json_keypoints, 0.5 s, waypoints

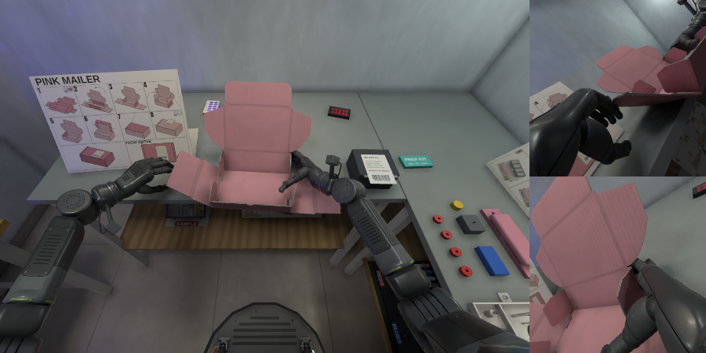R 539 -49 826, 10 93 -35, 98 -15 -11, 96, tips 15 -36 106, 21 130 107, 4 131 109, -13 130 104, -31 125 83. L 498 291 834, 51 -45 -73, -50 54 -68, 36, tips 15 -21 124, 21 -73 126, 4 -72 125, -12 -73 122, -27 -75 109. Base. Head 0 50. Camera 87 1 1378, 61 0 -79, 0 -100 0
{"right": {"points": [527.2, -160.9, 867.9, 482.4, -40.5, 832.3, 596.5, -57.6, 820.1], "thumb": [15.0, -36.4, 106.4], "index": [21.0, 130.0, 107.2], "middle": [3.8, 130.7, 108.5], "ring": [-12.9, 130.4, 104.0], "little": [-30.7, 125.1, 83.2]}, "left": {"points": [437.6, 345.1, 921.6, 484.4, 306.0, 814.5, 512.5, 275.5, 852.8], "thumb": [15.0, -20.9, 124.4], "index": [20.7, -72.6, 125.6], "middle": [4.4, -72.0, 125.2], "ring": [-12.3, -72.7, 121.8], "little": [-27.5, -75.1, 109.0]}, "base": [0.0, 0.0, 0.000], "head": [-0.002, 0.871]}

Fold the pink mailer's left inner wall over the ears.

{"right": {"points": [527.2, -160.5, 867.6, 482.4, -40.1, 832.1, 596.5, -57.1, 819.8], "thumb": [14.3, -36.4, 106.2], "index": [21.0, 129.9, 106.4], "middle": [3.8, 130.8, 108.5], "little": [-30.6, 124.5, 84.0]}, "left": {"points": [451.6, 308.0, 957.0, 492.9, 245.2, 859.3, 509.4, 213.5, 902.9], "thumb": [15.0, -21.2, 124.4], "index": [20.7, -73.2, 125.7], "middle": [4.3, -72.5, 125.3], "ring": [-12.3, -72.7, 121.3], "little": [-27.2, -75.8, 109.1]}, "base": [-0.1, 0.0, 0.000], "head": [-0.005, 0.870]}
